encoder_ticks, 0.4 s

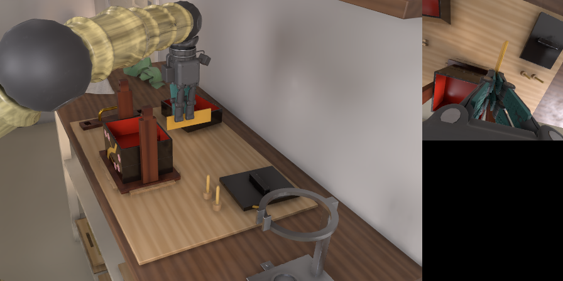R joints 129 24 65 96 -56 -81 48, 717 -1 1041, 1 0 -100, 23 -97 0, 3. Torso joints 476. Base. Camera 524 -967 1517, 23 84 -49, 97 -25 4
3520,2322,2790,3137,1416,1121,2592,3,476,0,0,2048

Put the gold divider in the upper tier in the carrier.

3573,2331,2816,3266,1452,1149,2700,0,475,0,0,2048
